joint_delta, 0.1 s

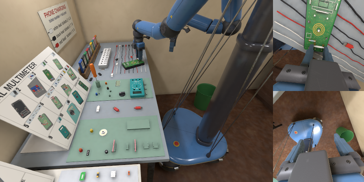R joints 10 -26 131 0 -105 -10, 265 -250 99, 0 0 -100, 0 -100 0, 94. L joints -40 31 55 0 -86 87, 490 -128 45, 0 0 -100, 73 -68 0, 31. Torso joints 757. Base. Camera 153 751 509, 30 -70 -65, -93 -36 -4

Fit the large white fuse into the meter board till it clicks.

L500502493500505500490 B500500500
